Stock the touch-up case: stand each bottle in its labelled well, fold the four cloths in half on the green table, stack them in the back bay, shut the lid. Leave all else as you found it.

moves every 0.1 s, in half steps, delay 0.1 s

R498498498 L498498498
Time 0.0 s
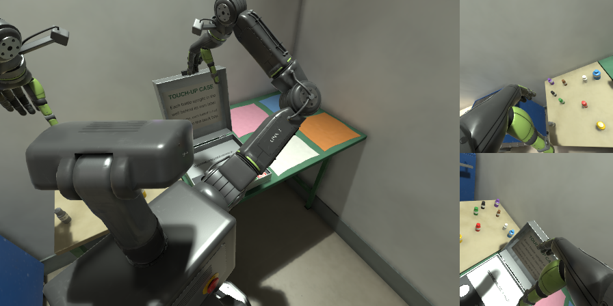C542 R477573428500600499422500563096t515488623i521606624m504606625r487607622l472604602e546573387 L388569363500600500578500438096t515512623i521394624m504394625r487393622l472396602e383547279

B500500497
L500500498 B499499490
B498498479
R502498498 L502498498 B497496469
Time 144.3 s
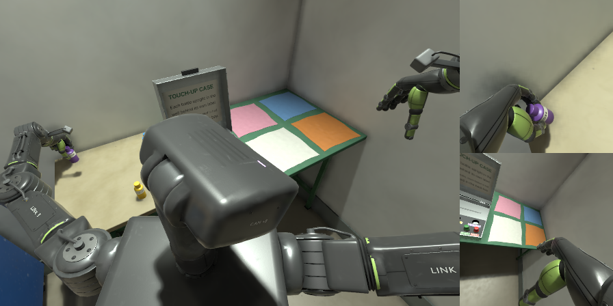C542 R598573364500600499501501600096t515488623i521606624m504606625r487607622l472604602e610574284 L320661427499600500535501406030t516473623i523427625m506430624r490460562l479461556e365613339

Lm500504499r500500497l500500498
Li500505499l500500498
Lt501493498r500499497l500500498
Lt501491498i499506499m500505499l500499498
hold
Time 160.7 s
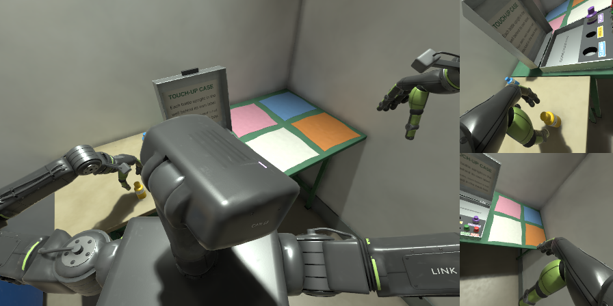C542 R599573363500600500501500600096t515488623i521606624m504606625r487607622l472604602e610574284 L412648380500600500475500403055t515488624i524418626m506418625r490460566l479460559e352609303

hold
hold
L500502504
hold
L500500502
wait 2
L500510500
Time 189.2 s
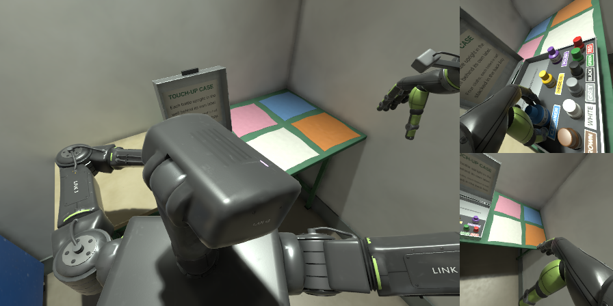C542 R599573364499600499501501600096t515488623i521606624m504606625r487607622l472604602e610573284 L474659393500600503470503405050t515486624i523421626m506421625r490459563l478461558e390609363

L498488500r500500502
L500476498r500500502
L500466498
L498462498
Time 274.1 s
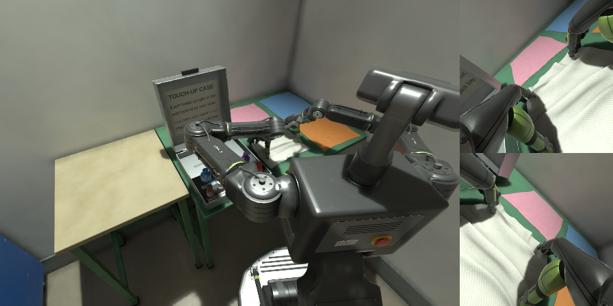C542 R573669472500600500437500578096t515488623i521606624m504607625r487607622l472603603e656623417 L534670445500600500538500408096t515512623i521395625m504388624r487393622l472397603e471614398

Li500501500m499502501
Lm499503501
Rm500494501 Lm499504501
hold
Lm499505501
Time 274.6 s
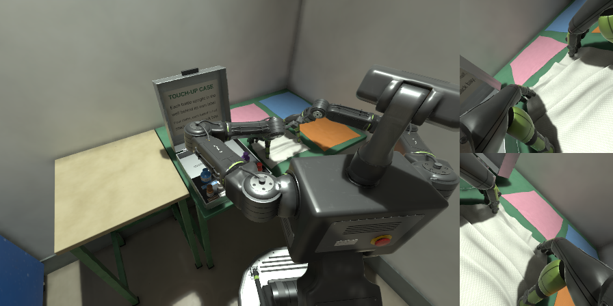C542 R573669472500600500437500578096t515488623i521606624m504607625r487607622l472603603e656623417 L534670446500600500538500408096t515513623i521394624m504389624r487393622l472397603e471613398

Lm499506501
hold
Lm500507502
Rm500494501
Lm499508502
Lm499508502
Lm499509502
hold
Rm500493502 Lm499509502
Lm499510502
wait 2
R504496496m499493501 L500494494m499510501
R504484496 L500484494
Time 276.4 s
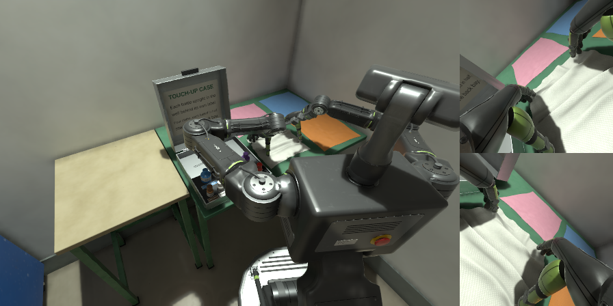C542 R573664472501600499437501578096t515488623i521604625m503600626r487605622l472602604e656621417 L534665445500600499539499408096t515512623i521395624m504400626r487394622l472397603e471611398

R502494496 Lt500495502i500506502m500500499l500502501
R502496496t500505501i500496501m500497500r500496500l500498501 L502496500t500494501i500505501m500503500r500504500
Rt500506501i501500500m500499500l500498501 Lt500495501m500501500r500503500l500502501
R502496496i500500499m500496500r500496500 Li500503500m500505500r500504500l500500501
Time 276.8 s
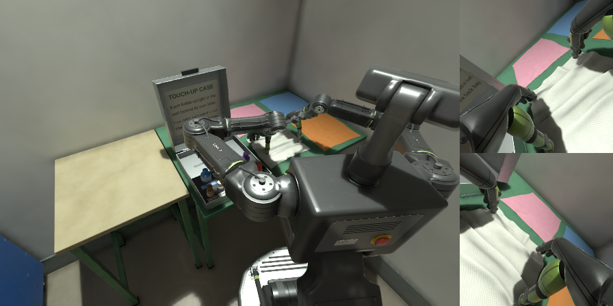C542 R573663471501600499437501578092t515493624i521599626m504601625r488601622l472600604e656620417 L534664446500600499539499408090t515505625i521401626m504400625r487398622l472399604e471611398

R502498494t500503500i500501499m500496500r500497500l500499501 Li500499500m500501500r500505500l500504502
Rt500504500i500496499m500496500r500495500 L502498500t500496501i500501500m500502500r500506500l500505503
R502498496t500501500i500498499m500501500r500498500l500497501 Lt500497499i500503499m500504500
R502498496t500504501i500504499m500499500r500498500l500497501 Lt500498499i500508499m500505500r500504500l500504502
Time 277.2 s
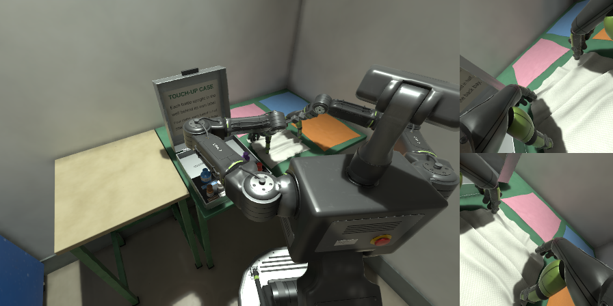C542 R574663470501600499437501578083t515499625i521595627m504597625r488596622l472598606e657620417 L535664446500600499539499408085t515502625i521402626m504402625r487405622l472404607e471611398

R502498494502500502500t500503500i500503499m500495500r500496500l500496502 Lt500499499i500503499m500505500r500504500
Ri500495499m500495499r500495500l500496501 Lt500496500i500505500m500505500r500504500
R502498494i500491499m500495500r500495500 Lt500494500i500504500m500505500r500504500l500503501
Rt500502499i500491499m500495500r500495500l500496501 L500498500i500506500m500505500r500504500l500503501
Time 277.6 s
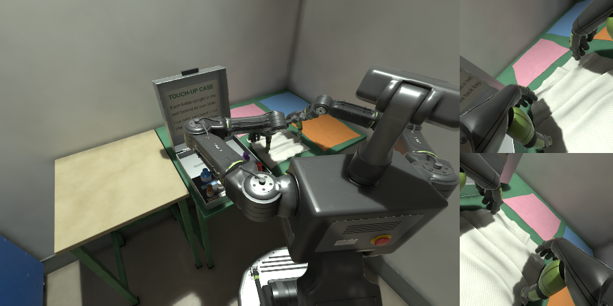C542 R574663470500600500437500578077t515502625i521593626m504593625r488592622l473591608e657621416 L535664446500600499539499408075t515499624i521409625m504409625r487409622l472408608e471611398

R502498496t500503500i500496500m500495501r500495500 L502498500502500500500t500496500i500505500m500505500r500505500l500505501
R502498496t500503500i500494500m500495500r500495500l500496501 Lt500495500i500506500m500505500r500505500l500506501
R502498494t500505500m500495500r500495500 Lt500495500m500505500r500505500l500505500
R502498494i500495500m500495500r500495500l500495500 L500498500i500506500m500505500r500505500l500504500
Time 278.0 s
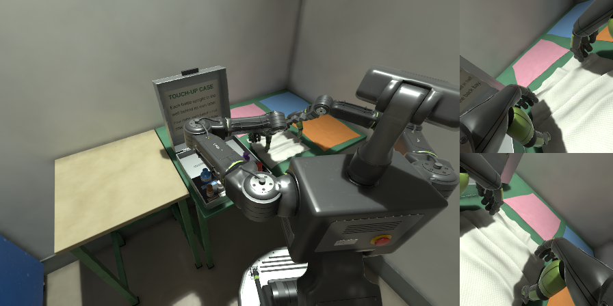C542 R574663469500600500437500578067t515505625i521586625m504587626r488586621l473587609e658621416 L535664446501600500539500408063t515493624i521416625m504415625r487415622l472414610e472611399

Ri500496500m500495500r500496500 Lt500496500m500505500r500505500l500503500
R502498496t500504500i500495500m500495500r500495500l500496500 Lt500495500i500505500m500505500r500505500l500505500
R502498494t500505500i500496500m500495500l500497500 Li500504500m500505500r500504500
R502500494 L502500498t500496500
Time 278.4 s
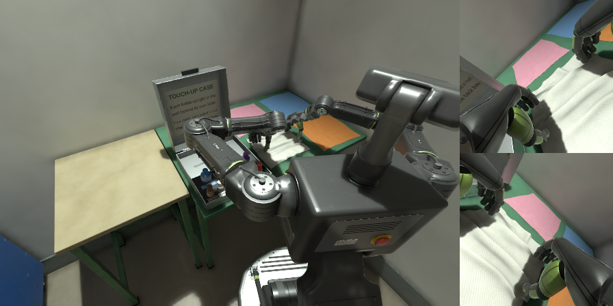C542 R574663468500600500437500578056t515509624i521580625m504581625r488580622l473582609e659621416 L535664446501600500538500408051t515488624i521422625m504421625r487421622l472419609e472611399

R500506496t500504500 L502506498t499500500i500500501m500501500
R500512498i500498500 L500512500500500502500t500495500i500503500m500501500
R500516498t500505500i500496500m500498500 L500516500t500497500i500501500e502504502
R500516498t500502500i500499500m500499500 L500516498t500495500i500503500m500502500e502500502
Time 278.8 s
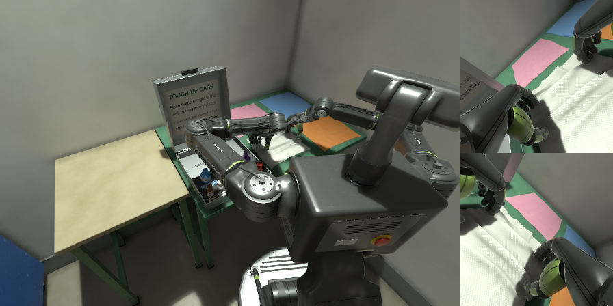C542 R574665468500600500437500578050t516514624i521578625m504578626r488579622l473580609e659622416 L535666447500600500538500408046t515484624i521424626m504423625r487422622l472421609e472612399

R500512498i500501500e500502500 L500512498t500499500i500499500m499500500e500504500
R500508498m500501500 L500508498
R500502500 L500504500t500501500m500499500
R500508498 L500506498
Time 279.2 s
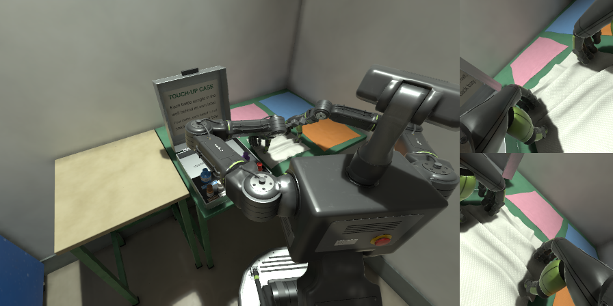C542 R574668468500600500437500578047t516516624i521578625m504578625r488579622l473580609e659622415 L535669446500600500538500408043t515482624i521424625m503424625r487422622l472421609e472612399

hold
Rt499500500 Lt500501500
Li500499500
Rm499501500
Rt500501500m499500500r500495500l500496500 Lt500499500i500501500r500505500l500505500
Rt500506500i500497500m500499500r500493500l500494500 Lt500494500i500503500m500501500r500507500l500506500
Rm500498500
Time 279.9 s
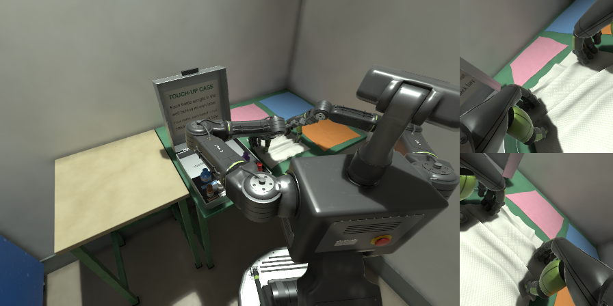C542 R574669468500600500437500578048t515515624i521578625m504578625r488577622l473578609e659623415 L535669446500600500538500408043t515482624i521424625m504424625r487425622l472423609e472613399

Rt500506499 Li500503500m500502500
Rt500506499i500498500m500497500r500498500l500498500 Lt500494499i500503500m500503500r500502500l500502500
Rt500507499i500497500r500498500l500498500 Lt501494499i500503500r500502500l500503500
Rm500498500r500498500l500497500 Lm500503500r500502500
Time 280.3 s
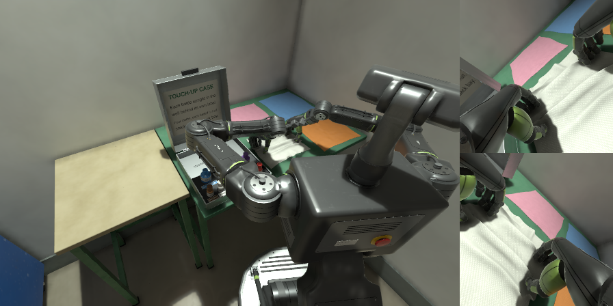C542 R574669468500600500437500578040t515521624i521575625m504576625r488572622l473574609e659623415 L535669446500600500538500408037t515478624i521427625m504425625r488430622l472428609e472613399

Rt500504500i500497500m500497500r500498500 Lt500496500i500503500m500503500r500502500l500503500
Rt500503500r500498500l500497500 Lt500497500r500502500
Rt500503500i500497500m500497500r500498500 Lt500497500i500503500m500503500r500503500l500502500
Rt500503500i500497500m500497500r500497500l500498500 Li500504499m500503499r500503500l500502500
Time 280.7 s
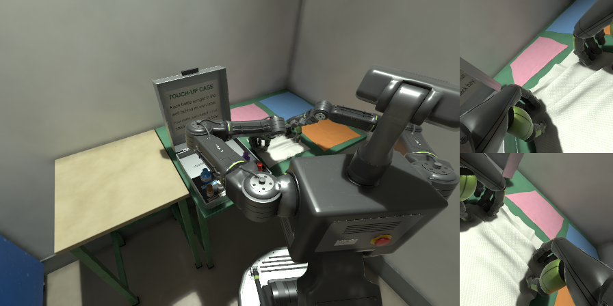C542 R574669468500600500437500578034t515524624i521573625m504573625r488569621l472571609e659623415 L535669447500600500538500408030t515473624i521429626m504428625r488432622l472431609e472613399

Ri500496500m500497500l500498500 Lt500497499i500505499m500503499l500502500
Rt500503499i500496499r500497500l500498500 Lt500499500m500502500r500502500l501502500
Rt500503499i500495499m500497499l500497500 Li500502500
Rr500498500 Lt500502501
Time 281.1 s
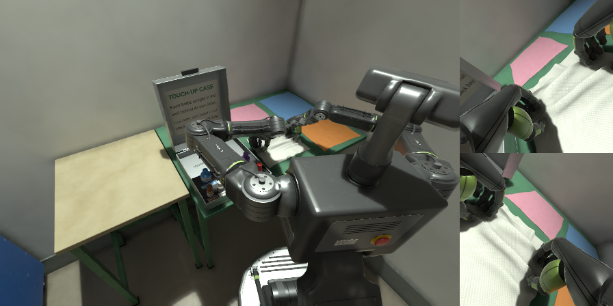C542 R574669468500600500437500578028t515527623i521570625m504571625r488566621l472568609e659623415 L535669447500600500539500408025t516471623i521431625m504431625r488435622l472433609e472613399

Rm500498500 Lr500501500l500501500
Li500502500m500501500r500501500l500502500
hold
Rm500499500 Lr500501500l500501500
Rt500501500i500498500l500499500 Lr500499500l500499500
Rr500499500 Li500501500l500498500
Lt499501500i500503500m500502500r500496500l500496500
Rt500501500m500498500 Li500502500m500501500r500499500l500499500
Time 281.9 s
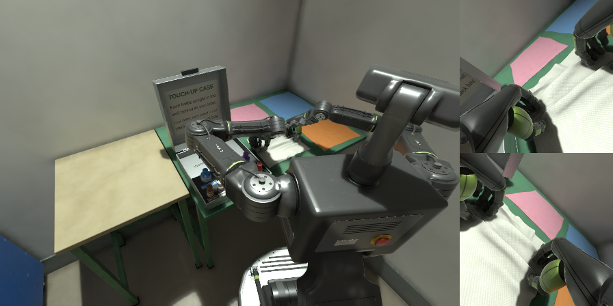C542 R574669468500600500437500578024t516529623i521567625m504569625r488564621l472566609e659623415 L535669447500600500539500408026t515472624i521430626m504432625r488436622l473434609e472613399

Rt500501500i500498500l500499500 Lt500496499i500504499r500502500l500502500
Lt501493499m500501500
Rr500499500 Li500504499
Rt500501501m500498500
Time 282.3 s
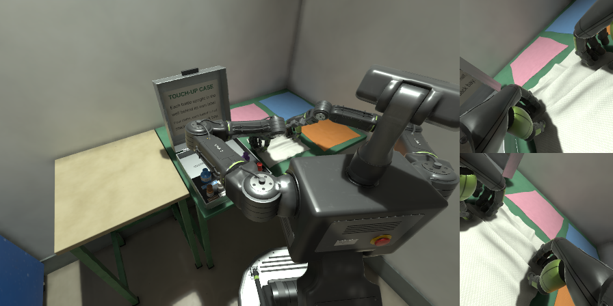C542 R574669468500600500437500578022t516530623i521567625m504568625r488564621l472565609e659623415 L535669447500600500539500408022t515470624i521432625m504433625r488436622l472435609e472613399

Rt500501500 Li500503500
Rt500502500i500497499r500499500l500499500 Lr500501500l500501500
Rm500498500r500498500l500498500 Lt500499500m500502500
Rt500502500 Li500503500
Lt500498500r500501500l500501500
Lm500502499
Rm500497500 Li500504499r500502500l500502500
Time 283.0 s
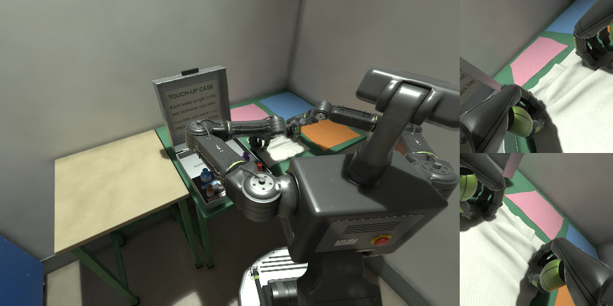C542 R574669468500600500437500578018t516533623i521564624m504567625r488561621l472563609e659623415 L535669447500600500539500408016t516465623i521434626m504435625r488438622l472436609e472613399

Ri500499501 Lt499498500m500502500
R502500498
Rt500501500i500498500m500497499r500499500l501499500 Lr500501500l500501500
Rm500496499r500498500l501498500 Li500504499m500501500r500501500l500501500
Rt500502499 Lt500499499r500502500
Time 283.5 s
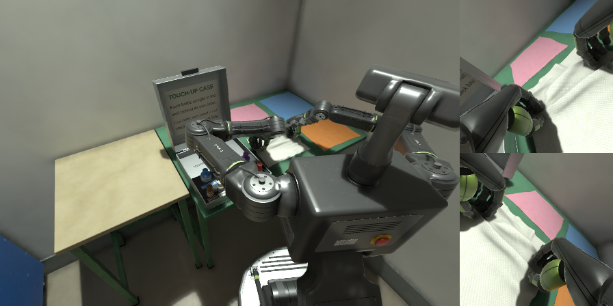C542 R574669468500600500437500578016t516533623i521563625m504565625r488560621l472562609e659623415 L535669447500600500539500408012t515463623i521435625m504437625r488440622l472438609e472613399

Ri500499500l500499500 Lm500501500l500501500
Rt499501500
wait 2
Rt500501500i500498500r500499500l500499500
Rm500498500 Li500501500
Rt500501500
Rt500501500l500499500
Rt500502500m500498500r500499500l500499500
Ri500498500
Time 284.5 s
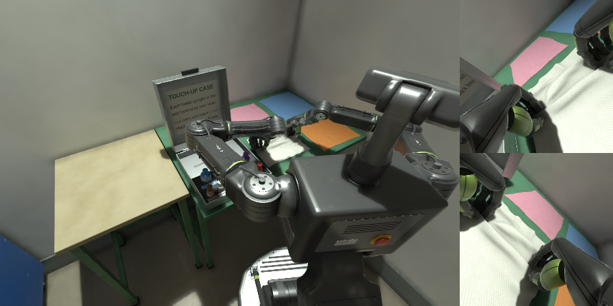C542 R574669468500600500437500578011t516536623i521561625m504562625r488558621l472559609e659623415 L535669447500600500538500408009t515462622i521439624m504437625r488442622l472440609e472613399

Rl500499500
Rt500501500i500497500m500498500r500499500l500499500
Rt500501500i500497499m500497500r500498500l500498500
Rt500502500
Ri500497499m500497499
hold
Rr500499500l500499500
hold
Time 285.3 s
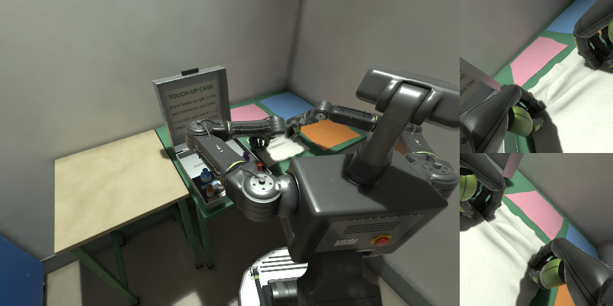C542 R574669468500600500437500578005t516539623i521557624m504560625r488555621l472557609e659623415 L535669447500600500538500408009t515462622i521439624m504437625r488442622l472440609e472613399

Rt500501500m500498500
hold
Ri500499500
Rt500501499r500499500l500499500
Rt500502499m500498499
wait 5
R500498498 L500498498
R500496498 L500496498
R500494498 L500494498
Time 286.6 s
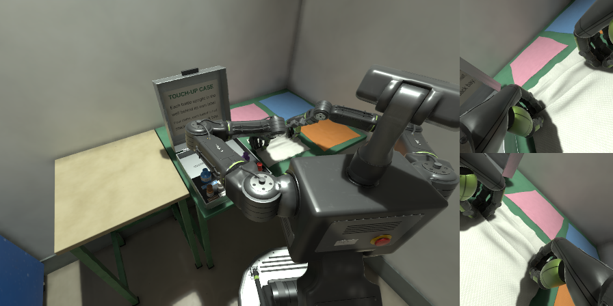C542 R575669468500600500437500578003t516540623i521556624m504559625r488554621l472555609e659623415 L535669446500600500538500408009t515462622i521439624m504437625r488442622l472440609e472613399

R500492498 L500492498
R500490498 L500490498
R500488498 L500490498
R500488498 L500488500t500502502i500502501m500504500r500505500l500505500
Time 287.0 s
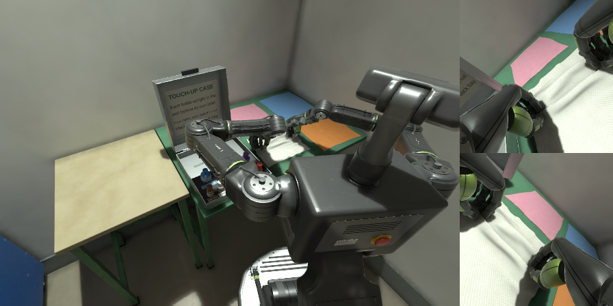C542 R574668468500600500437500578001t516541622i521556624m504558624r488554621l472555609e659622415 L535668446500600500538500408008t515462622i521439624m504438625r488442622l472440609e472612399

R500488498 L500488500t500501502
R500486500t499499502i500498501m500497501r500496500l500495500 L500488498i500503501m500504501r500505500l500506500
R500486500 L500488498t500497500i500505500m500505500r500504500l501504500
R500486498t499500502i500497501m500496501r500498500 L500486498t500496500i500506500m500505500
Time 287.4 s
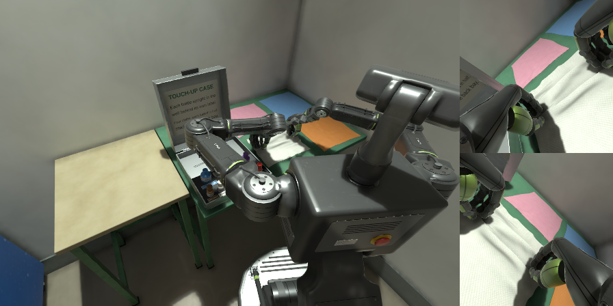C542 R575665468500600500437500578001t515540623i521556625m504556625r488552622l472553609e659621416 L535666446500600500538500408006t515463624i521442626m504442626r488447622l472445609e472611399

Rt500504500i500495500m500495500l501501500 Lt500496500i500506500m500506500
Rt500504499i500497499m500499499 Lt500496500i500505500m500505500
R500498498t501507498i500496498m500498499 Lt500499499i500502499m500501499
Rt501505498l500502500 Li500500499m500498499r500499500l500499500
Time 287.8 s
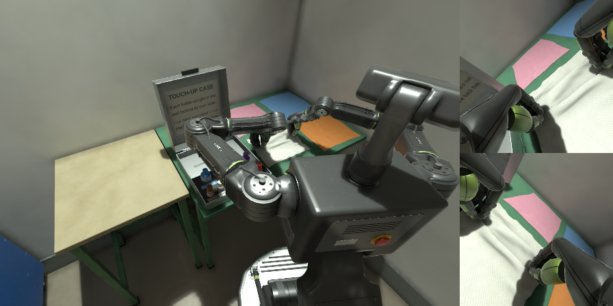C542 R574664468500600500437500578000t515542624i521552626m504552625r488551621l473552609e659621416 L535665446500600500538500408000t515459624i521447626m504448626r488449622l473447609e472611399

Rt500500499i500500499m500502500r499503500l500504500 Lt500502500i500498499m500496500r500496500l500497500
Rt500495500i500503500m500505500r500506500l500505500 L500496498t500503501i500496500m500496501r500494500l500494500
Rt500494501i500504501m500505501r500506500l500506500 Lt500504500i500496500m500497500r500494500l500494500
Rt500495501i500503501 Lt500503500m500498500
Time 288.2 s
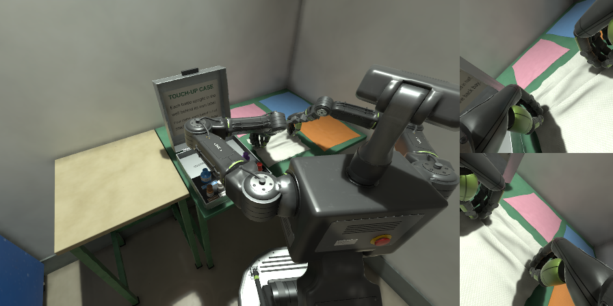C542 R574664468500600500437500578000t515540624i521554625m504555625r488555621l473557609e659621416 L535664446500600500538500408002t515462624i521445625m504445625r488445622l473443609e472611399

Ri500502500 Lt500501500
Rt500496500i500503500m500503500r500504500l500503500 Lt500503500i500497500m500497500r500497500l500497500
R500496500r500503500 Lt500503500m500497500r500497500
Ri500503500
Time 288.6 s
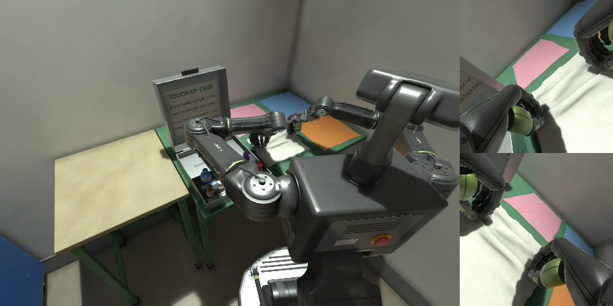C542 R574664468500600500437500578008t515535624i521558626m504558625r488559621l473561609e659621416 L535664446500600500538500408007t515464624i521442625m504442625r488441622l473439609e472611399

Rt500499500i500501500 Li500498500m500498500l500499500
Rt500497500i500503500m500503500r500503500l500503500 Lt500503500i500496500m500497500r500497500l500497500
Ri500503500
hold
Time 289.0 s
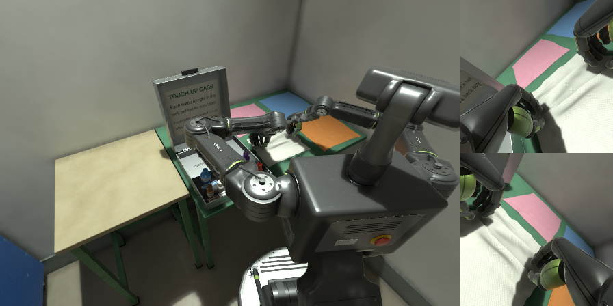C542 R574664468500600500437500578013t515533624i521561626m504561625r488561621l472563609e659621416 L535664446500600500538500408014t515467624i521439625m504439625r488438622l473436609e472611399

Ri500501500 Lt500502500m500498500r500498500l500498500
Rt500497500i500503500m500503500r500503500l500503500 L498496498t500503500i500497500m500497500r500497500l500497500
R502496498
hold
Lt500502500m500498500r500498500l500498500
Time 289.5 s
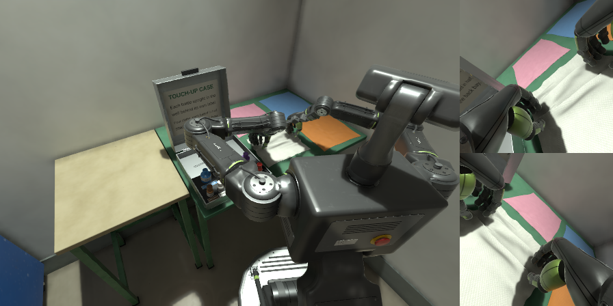C542 R574664468500600500437500578020t514529624i521564626m504564625r488565621l472567609e659621416 L535664446500600500538500408020t515471624i521435625m504435625r488435622l473433609e472611399

Rt501497500i500503500m500503500r500503500l500503500 Lt500503500i500497500m500497500r500497500l500497500
Ri500503500
Rl500503500
Rl500501500 Lt501502500m500498500r500499500l500498500
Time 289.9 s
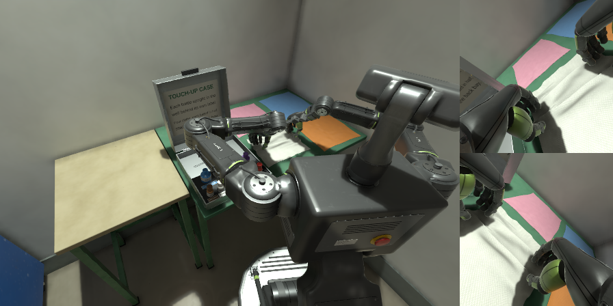C542 R575664468500600500437500578027t515526624i521568626m504568625r488568621l472570609e659621416 L535664446500600500538500408027t514474624i521432625m504432625r488432622l472430609e472611399

Rt500497500i500503500m500504500r500503500l500503500 Lt501504500i500497500m500497500r500497500l500497500
Rl500503500 L500496496l500497500
R500496500t500497500
Rt500499500m501500500l500501500 Lm500498500r500498500l500498500
Rt500496500i500503500m500503500r500503500l500503500 Lt500503500i500497500m500497500r500497500l500497500
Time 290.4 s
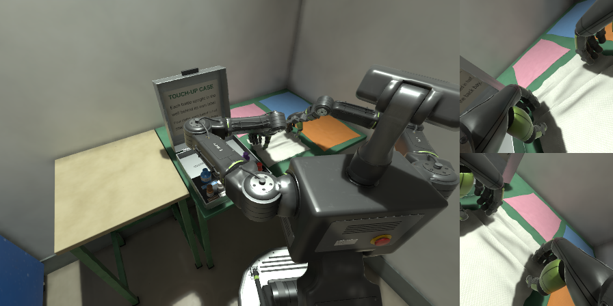C542 R575664468500600500437500578033t515523624i521570626m504571625r488571622l472573609e659620416 L534664446500600500538500408033t515477624i521429625m504429625r487429622l472427609e472610399

hold
R500498498502500500500t500497500
Rt500499500m500501500 Lt500502500m500499500r500499500l500499500
Rt500497500i500503500m500503500r500503500l500503500 Lt500503500i500497500m500497500r500497500l500497500
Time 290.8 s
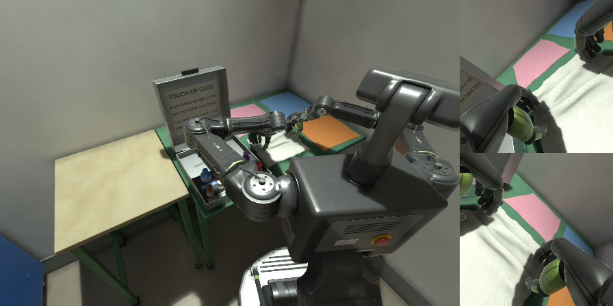C542 R575663468500600500437500578039t515520624i521573626m504574625r488574622l472576609e659620416 L534664446500600500538500408038t515480624i521426625m504427625r487426622l472424609e472610399

hold
L500496498
Rt500499500m501500500 Lm500499500r500499500l500499500
R502496498t500497500i500503500m500503500r500503500l500504500 Lt500503500i500497500m500497500r500497500l500497500
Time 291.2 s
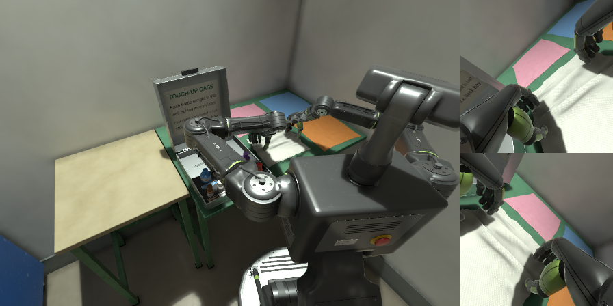C542 R575663468500600500437500578044t515518624i521576626m504577625r488577622l472578609e659620416 L534664446500600500538500408044t515482624i521424625m504424625r487423622l472421609e472610399

Rt500497500 L498498498
R500496498i500503500r500503500 Lt500503500
Rt500499500i500501500m500500499r500501500l501500500
Rt500496500i500503500m500503500r500504500l501503500 Lt500504500i499497500m500497500r500497500l500497500
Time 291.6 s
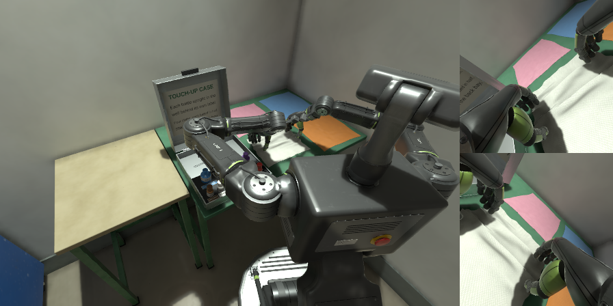C542 R575663468500600500437500578050t515515624i521579626m504580625r488579622l472582610e659620416 L534664446500600500538500408049t515485624i522421625m504421625r487421622l472419609e471610398

Ri500503500r500503500
hold
Rt500499500 Lt500501500
Rt500497500i500503500m500503500r500503500l500502500 L500496498t500503500i500497500m500497500r500496500l500497500
R500496500
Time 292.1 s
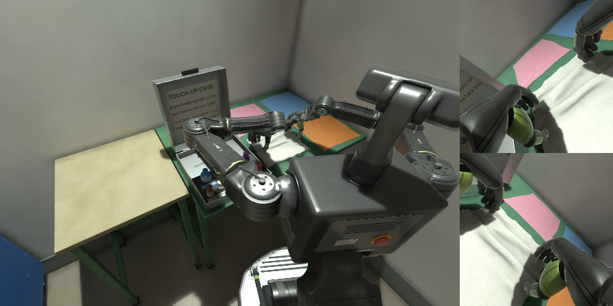C542 R575663468500600500437500578056t515511624i521582626m504582625r488582622l473585609e659620416 L534664446500600500538500408055t515489624i521418625m504418625r487418622l472416609e471610398

Rl500502500 Lm500497500
Lm500499500r500500499
Rt501497500i500503500m500503500r500503500l500502500 Lt500503500i500497500m500496500r500497500l501497499
Rl500503499 Lm500497500
Ri500503500
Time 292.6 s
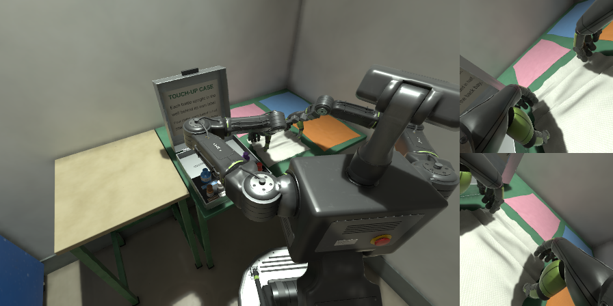C542 R575663469500600500437500578062t515508624i521585626m504585625r488586622l473588609e659620416 L534664446500600500538500408062t515492624i521415625m504415625r487414621l472412609e471610398

Lr501500500
Rt500496500i500503500m500503500r500503500l500503499 L500496498502500500500t500504500i500497500m500497500r500497500
Ri500503500l500501500
Rr500503500l500501500
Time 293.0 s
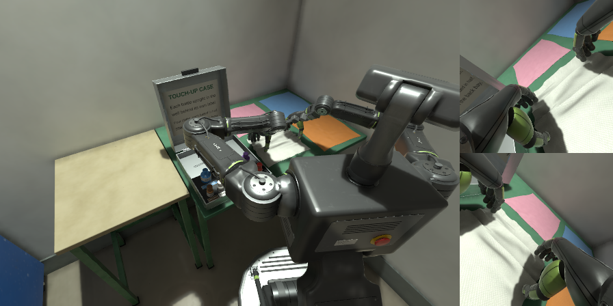C542 R575663469500600500437500578067t515506624i521588626m504588625r487588622l473591608e659620416 L534663446500600500538500408067t515494624i521412625m504412625r488412622l473410609e471610398

Rm500502500l500501500 L500498498t501500500
Rt500497500i500503500m500503500r500503500l500503499 Lt500503500i500496500m500497500r500497500l500498499
R502496498r500503500
Lt500503500i500497500
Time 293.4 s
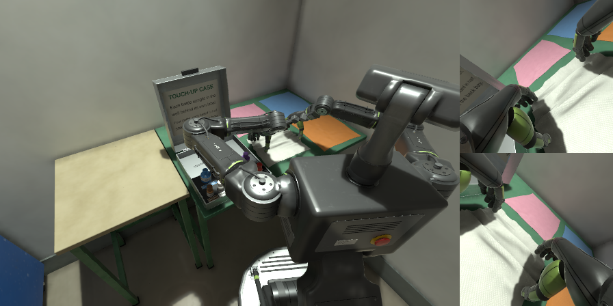C542 R575663469500600500437500578075t515502624i521592626m504592625r487592622l472593608e659620416 L534663446500600501538501408074t515498624i521408625m504409625r487408622l473409608e471610398

Rt500498500i500502500m500502500r500502500l500502499 Lt500501500i501500500l500499500
R500500498r500502500 L500500498t500502500i500499500m500498500r500498500l500498500
R500504500 L500504498
R500510500 L500510498l500498499
R500514498 L500514498l500498499
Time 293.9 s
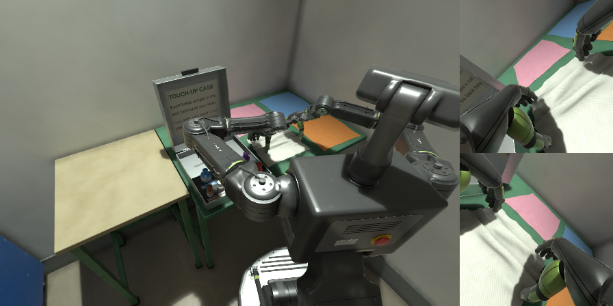C542 R575663469500600500437500578080t515499624i521594626m504594625r487595622l473594607e659620416 L534664446500600501538501408080t515501624i521406625m504406625r487405622l472406607e471611398

R500518498 L500516498
R500518498 L500518498
R500514498 L500514498
R500508498 L500510498
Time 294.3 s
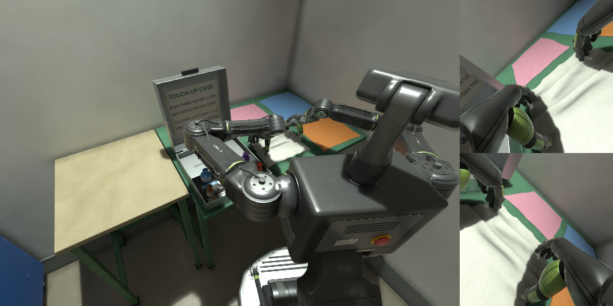C542 R575667469500600500437500578080t515499624i521594626m504594625r487595622l473594608e659623415 L534668446500600501538501408081t515501624i521406625m504406625r487405622l473407608e471613398

R500506498 L500508498
R500506498 L500506498
R500506498 L500506498
R500506498500500500500m501501500
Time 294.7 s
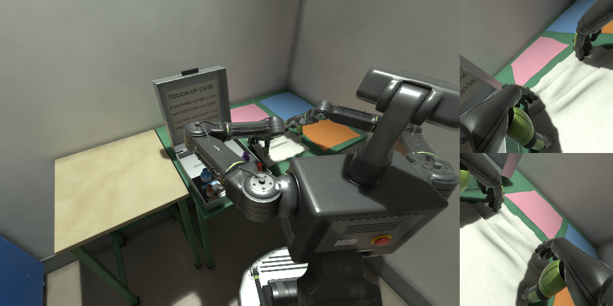C542 R575669469500600501437499578081t515499624i521594626m504594625r487595622l473594608e659623415 L534669446500600501538501408081t515501624i521406625m504406625r487405622l473407608e471614398

Ri499500500
Lm501499501
Rm500502500 Lt501499501
Rt500501500m501500500r500499500l499501500 Lt501498501i500501500m501501501l499498499
Rt500504500i500499500m500499500r500494500l500497501 Lr500501500
Rt500509501i500497500m500498500 Lt500495500i500502500m500501500r500507500l500503501
Rt500514501i500494501m500496500 Lt500491501i500504501m500502500
